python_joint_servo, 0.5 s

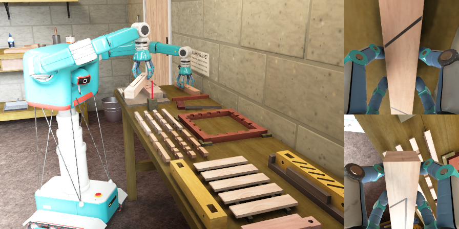R joints 104 46 -68 78 -79 102 -85, 533 -155 198, 4 -1 -100, 77 -63 4, 51, tips 0 -32 122, 32 0 122, 0 33 122, -32 0 122. L joints 89 54 -85 50 -78 84 94, 618 394 29, 0 0 -100, 17 99 0, 55, tips 0 34 123, 34 0 124, 0 -34 124, -34 0 124. Torso joints 312. Base. Camera 1034 -1607 508, -23 92 -31, 97 24 -2
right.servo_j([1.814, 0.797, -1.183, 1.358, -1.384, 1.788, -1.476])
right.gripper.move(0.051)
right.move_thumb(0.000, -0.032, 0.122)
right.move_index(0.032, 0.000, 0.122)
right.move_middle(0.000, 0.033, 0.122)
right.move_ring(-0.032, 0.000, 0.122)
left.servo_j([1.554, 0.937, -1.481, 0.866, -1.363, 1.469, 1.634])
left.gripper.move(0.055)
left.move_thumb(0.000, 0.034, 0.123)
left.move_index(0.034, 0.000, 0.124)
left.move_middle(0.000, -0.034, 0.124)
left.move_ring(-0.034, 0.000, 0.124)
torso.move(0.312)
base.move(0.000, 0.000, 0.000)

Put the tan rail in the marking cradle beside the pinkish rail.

right.servo_j([1.819, 0.794, -1.186, 1.359, -1.387, 1.794, -1.474])
right.gripper.move(0.036)
right.move_thumb(0.000, -0.006, 0.111)
right.move_index(-0.007, -0.003, 0.101)
right.move_middle(0.001, -0.007, 0.096)
right.move_ring(0.008, -0.003, 0.095)
left.servo_j([1.569, 0.945, -1.479, 0.872, -1.361, 1.485, 1.637])
left.gripper.move(0.036)
left.move_thumb(0.000, 0.004, 0.108)
left.move_index(-0.008, 0.000, 0.099)
left.move_middle(0.000, 0.008, 0.099)
left.move_ring(0.008, 0.000, 0.098)
